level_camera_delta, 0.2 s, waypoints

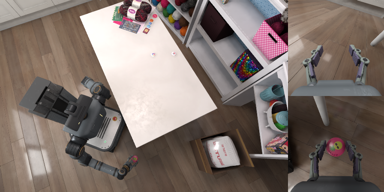R -89 1663 -58, 45 74 50, 75 0 -67, 61. L -540 1712 725, -66 35 66, 64 -19 74, 80. Camera 1832, 0 94 33, 100 0 0

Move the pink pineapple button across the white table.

R500475500500500500496 L500476500
